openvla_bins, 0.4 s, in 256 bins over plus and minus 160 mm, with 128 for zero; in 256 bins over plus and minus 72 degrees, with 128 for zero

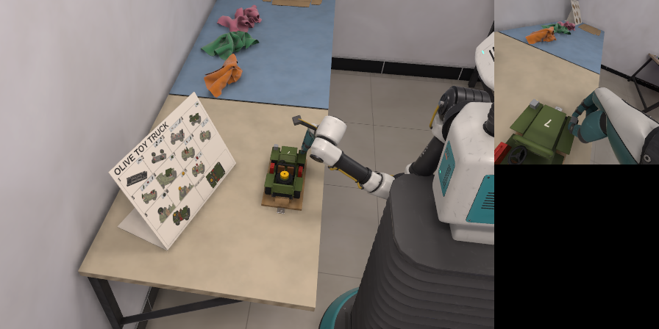R 193 -55 1492, -31 63 71, 20 -69 70, 2, tips 16 34 124, 16 58 126, 6 45 63, -10 43 55, -22 42 50. Base. Camera 1877, -1 -72 -70

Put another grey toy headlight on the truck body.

128 128 128 128 128 128 12 127 117 130 127 139 131 128 128 128 128 128 128 128 128 128 128 128 128
